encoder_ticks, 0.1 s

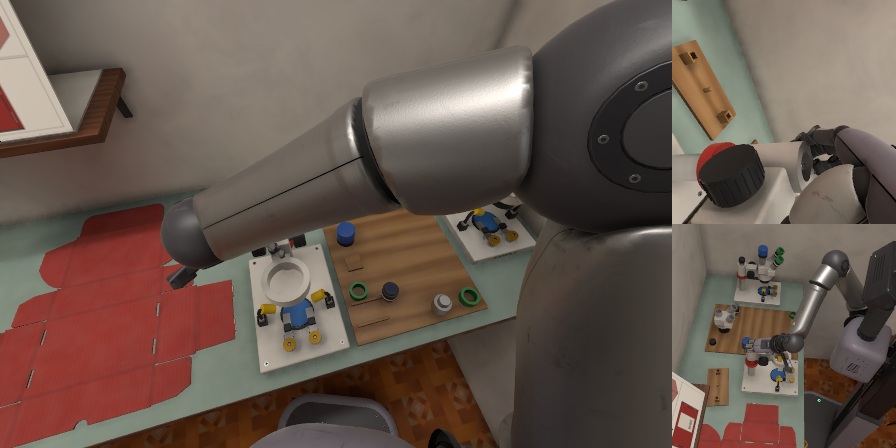R joints 146 -6 67 112 -87 -67 85, 386 129 204, 19 -35 -92, 93 36 5, 81, tips 14 -7 104, 17 95 99, 3 93 104, -10 88 103. Torso joints 726. Base. Camera 124 6 589, 59 5 -81, 8 -100 0
3706,1977,2805,3320,1053,1287,3014,81,14,-7,104,17,95,99,3,93,104,-10,88,103,726,0,0,2048

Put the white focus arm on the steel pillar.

3694,1965,2797,3324,1037,1293,3034,74,7,16,105,11,81,103,7,68,106,-8,81,105,725,0,0,2048
